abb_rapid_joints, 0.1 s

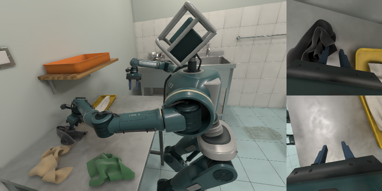R joints 85 66 -70 99 111 -90 -54, 448 -275 936, 1 43 -90, 100 0 1, 46. L joints 85 14 -86 51 63 -63 41, 720 125 842, 54 0 -84, -1 -100 -1, 32. Torso joints 276. Base. Camera 64 645 1330, 29 -86 -42, -96 -27 -10
T_ROB_R: MoveAbsJ [84.9,66.2,-70.3,99.4,111.4,-90.2,-54.0], vmax, fine, tool0;
T_ROB_R: g_MoveTo 45.7;
T_ROB_L: MoveAbsJ [84.9,14.4,-86.1,51.1,63.1,-63.3,41.3], vmax, fine, tool0;
T_ROB_L: g_MoveTo 32.0;
Set_torso [276.1];
Set_base [0.0,0.0,0.0];

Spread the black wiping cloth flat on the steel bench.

T_ROB_L: MoveAbsJ [84.6,14.4,-86.2,51.0,62.9,-63.0,41.4], vmax, fine, tool0;
